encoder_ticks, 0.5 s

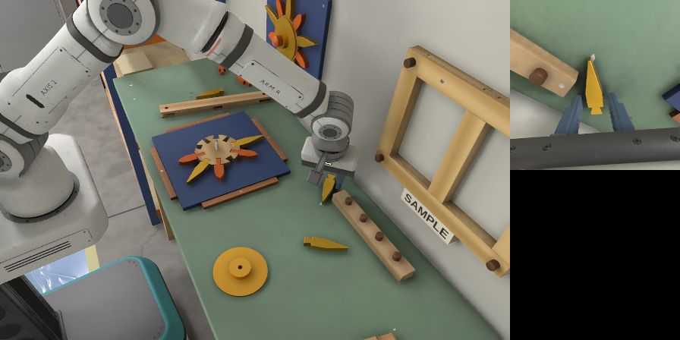R joints 33 43 84 18 46 98, 638 -308 24, 23 11 -97, -60 80 -5, 35. Torso joints 449. Camera 192 -730 639, 36 61 -70, 86 -51 0
2418,2541,3000,2250,2577,3168,35,449

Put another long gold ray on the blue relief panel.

2417,2547,2999,2251,2572,3167,0,449
